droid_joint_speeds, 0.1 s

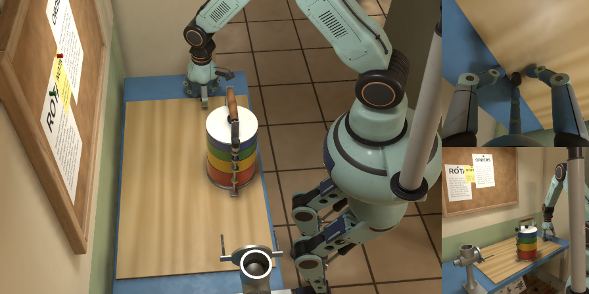R joints 19 32 105 4 37 -62, 447 -160 25, -1 0 -100, 77 64 0, 42, tips 0 -29 146, 25 15 146, -25 14 147. Torso joints 279. Base. Camera 334 947 1095, 3 -64 -76, -100 -5 0

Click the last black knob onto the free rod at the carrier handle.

[0.00, 0.00, 0.00, 0.00, 0.00, 0.00, 0.86, 0.000, 0.000, 0.000, 0.000, 0.000, 0.000, 0.000, 0.000, 0.000, 0.000, 0.000, 0.000, 0.00]
